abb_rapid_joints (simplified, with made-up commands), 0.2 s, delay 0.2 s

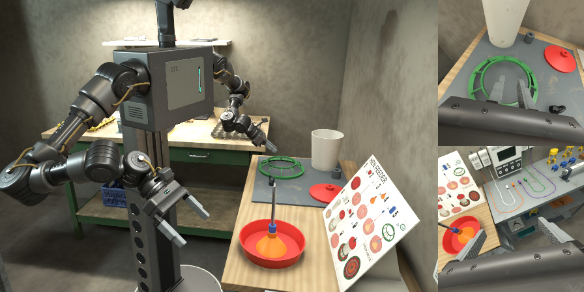R joints -11 55 11 134 -53 -41 -92, 460 -395 248, 78 13 -62, 16 -99 0, 110. L joints -23 65 -61 132 83 -45 -146, 280 484 124, 69 36 -63, 47 -88 1, 27. Torso joints 919. Base. Camera 882 -897 713, -52 77 -36, 83 56 -1
T_ROB_R: MoveAbsJ [-11.3,55.1,10.9,134.4,-53.3,-41.3,-92.2], v10, fine, tool0;
T_ROB_R: g_MoveTo 110.0;
T_ROB_L: MoveAbsJ [-22.8,65.4,-61.3,132.3,82.9,-44.6,-146.4], v10, fine, tool0;
T_ROB_L: g_MoveTo 26.8;
Set_torso [918.6];
Set_base [0.0,0.0,0.0];

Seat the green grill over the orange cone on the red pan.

T_ROB_R: MoveAbsJ [-11.1,55.1,10.7,134.3,-53.4,-41.3,-92.0], v10, fine, tool0;
T_ROB_L: MoveAbsJ [-35.9,64.7,-43.8,124.5,75.3,-49.2,-131.5], v400, fine, tool0;
